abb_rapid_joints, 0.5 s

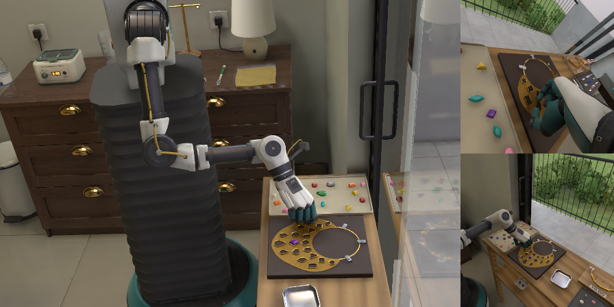R joints -8 27 95 -8 -72 71, 366 -472 31, 0 0 -100, 47 -88 0, 7, tips 17 31 106, 18 63 108, 6 43 74, -10 40 66, -21 39 60. Torso joints 444. Base. Camera 147 -1714 1086, 3 84 -54, 99 -10 -10
MoveAbsJ [-8.0,26.9,94.7,-8.2,-71.5,70.9], vmax, fine, tool0;
g_MoveTo 6.8;
Set_thumb [17.5,31.3,106.2];
Set_index [18.0,63.0,108.0];
Set_middle [5.9,43.2,73.8];
Set_ring [-9.8,39.8,65.8];
Set_little [-21.1,39.1,59.6];
Set_torso [443.5];
Set_base [0.0,0.0,0.0];

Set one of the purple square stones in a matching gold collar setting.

MoveAbsJ [-1.4,13.3,90.6,-18.9,-69.5,61.8], vmax, fine, tool0;
g_MoveTo 7.1;
Set_index [17.2,62.8,107.9];
Set_middle [5.7,43.6,73.3];
Set_ring [-9.8,39.7,65.6];
Set_little [-20.7,39.1,59.6];
Set_base [-0.1,-0.1,0.0];
